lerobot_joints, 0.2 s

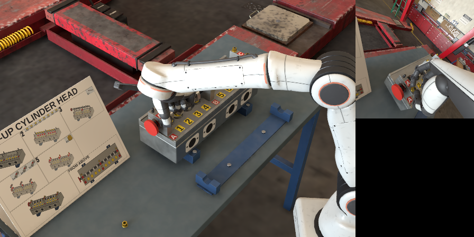R joints 12 16 91 -66 92 74, 580 -244 187, 0 0 -100, -22 -98 0, 0, tips 13 54 155, 36 75 158, 9 63 99, -14 59 88, -31 58 79. Torso joints 416. Base. Camera 478 805 1178, 5 -73 -68, -100 -7 0
{"j1.pos": 11.5, "j2.pos": 16.4, "j3.pos": 91.2, "j4.pos": -65.7, "j5.pos": 91.9, "j6.pos": 74.4, "grip.pos": 0, "thumb_x.pos": 13.2, "thumb_y.pos": 53.9, "thumb_z.pos": 155.3, "index_x.pos": 35.6, "index_y.pos": 74.8, "index_z.pos": 157.8, "middle_x.pos": 9.5, "middle_y.pos": 63.3, "middle_z.pos": 98.9, "ring_x.pos": -14.0, "ring_y.pos": 59.2, "ring_z.pos": 88.2, "little_x.pos": -30.9, "little_y.pos": 57.7, "little_z.pos": 79.3, "t1.pos": 415.9, "forward.pos": 0.0, "left.pos": 0.0, "turn_left.pos": 0.0}

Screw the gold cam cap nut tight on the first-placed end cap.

{"j1.pos": 11.5, "j2.pos": 16.5, "j3.pos": 91.2, "j4.pos": -65.7, "j5.pos": 91.9, "j6.pos": 74.4, "grip.pos": 0, "thumb_x.pos": 21.2, "thumb_y.pos": 57.9, "thumb_z.pos": 152.3, "index_x.pos": 30.6, "index_y.pos": 69.8, "index_z.pos": 153.8, "middle_x.pos": 9.4, "middle_y.pos": 63.2, "middle_z.pos": 99.0, "ring_x.pos": -14.1, "ring_y.pos": 59.2, "ring_z.pos": 88.5, "little_x.pos": -30.4, "little_y.pos": 57.8, "little_z.pos": 79.3, "t1.pos": 415.9, "forward.pos": 0.1, "left.pos": -0.1, "turn_left.pos": 0.0}
